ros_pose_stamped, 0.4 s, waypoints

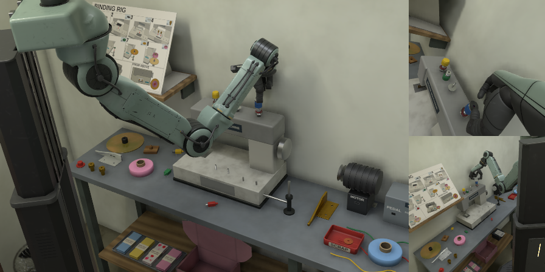R 576 370 355, 1 4 -100, 16 99 4, 17, tips 23 31 129, 23 82 130, 8 52 89, -13 48 80. Base. Camera 288 -1256 1205, 4 86 -52, 99 -10 -9
pose: {position: {x: 0.5761, y: 0.3699, z: 0.3546}, orientation: {x: 0.082, y: 0.996, z: 0.022, w: 0.003}}
gripper: {position: 0.0167}
thumb: {thumb_x: 0.0225, thumb_y: 0.0313, thumb_z: 0.1285}
index: {index_x: 0.0228, index_y: 0.0819, index_z: 0.1301}
middle: {middle_x: 0.0077, middle_y: 0.0523, middle_z: 0.0894}
ring: {ring_x: -0.0133, ring_y: 0.0483, ring_z: 0.0798}
base: {forward: 0.0000, left: 0.0000, turn_left: 0.000}

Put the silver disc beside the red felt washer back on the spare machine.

pose: {position: {x: 0.5767, y: 0.3705, z: 0.3425}, orientation: {x: 0.082, y: 0.996, z: 0.024, w: 0.004}}
gripper: {position: 0.0171}
thumb: {thumb_x: 0.0216, thumb_y: 0.0307, thumb_z: 0.1285}
index: {index_x: 0.0224, index_y: 0.0818, index_z: 0.1300}
middle: {middle_x: 0.0074, middle_y: 0.0522, middle_z: 0.0891}
ring: {ring_x: -0.0132, ring_y: 0.0483, ring_z: 0.0799}
base: {forward: 0.0014, left: 0.0000, turn_left: -0.001}
